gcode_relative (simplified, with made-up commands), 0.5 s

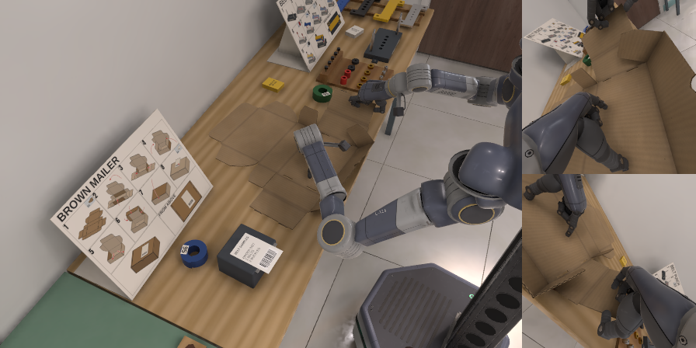R 488 -204 100, 18 -29 -94, 95 30 8, 27, tips 15 18 106, 16 76 107, 6 44 74, -10 40 66, -22 39 59. L 549 27 14, 2 -1 -100, -45 89 -2, 70, tips 15 13 122, 15 -100 125, 6 -43 75, -10 -40 66, -22 -39 60. Base. Camera 66 928 1063, 41 -54 -74, -80 -59 -2

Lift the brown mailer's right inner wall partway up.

T1 G91 G1 X-16.3 Y-27.6 Z-47.7 A17.3 B-5.6 C6.4 S27.4
T1 M100 (thumb) 1.6 -1.3 1.0
T2 G91 G1 X0.1 Y-0.1 Z-0.1 A0.0 B0.0 C0.0 S54.8
